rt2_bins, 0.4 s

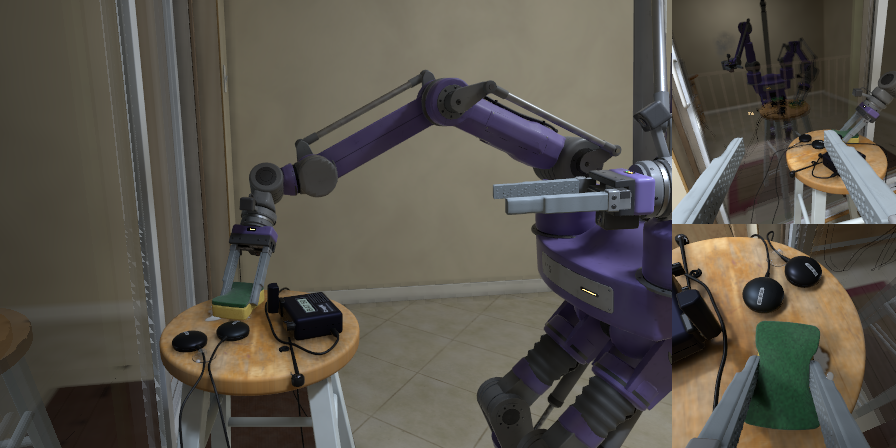R 690 23 762, 24 60 -77, 93 -37 0, 47. L 356 349 999, 95 -30 -10, -30 -95 -1, 80. Camera 638 872 1110, -14 -96 -25, -99 15 0

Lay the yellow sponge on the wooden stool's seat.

0 152 120 128 128 128 128 112 128 128 128 128 128 128 0
